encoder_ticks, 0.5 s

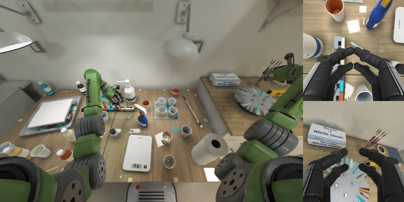R joints 50 37 58 30 47 -81 58, 630 -702 420, 78 -36 -50, -10 -88 47, 22, tips 18 -19 146, 18 19 146, -18 19 146, -18 -19 146. L joints 15 27 54 27 85 -146 53, 618 234 177, 0 -42 -91, -100 -1 0, 0, tips 18 7 146, 18 -6 146, -18 -7 147, -18 8 147. Torso joints 656. Base. Head 0 48. Camera 119 -1 750, 66 0 -75, 0 -100 0
2619,2469,2707,2384,2581,1123,2709,22,18,-19,146,18,19,146,-18,19,146,-18,-19,146,2219,2351,2664,2356,3016,381,2656,0,18,7,146,18,-6,146,-18,-7,147,-18,8,147,656,0,0,2048,2047,2594

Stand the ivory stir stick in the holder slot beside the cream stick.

2622,2465,2712,2386,2585,1119,2709,21,18,-18,146,18,19,146,-18,19,146,-18,-19,146,2220,2344,2674,2357,3020,378,2659,0,18,5,145,18,-2,144,-18,-2,144,-18,2,144,656,28,4,2048,2047,2594
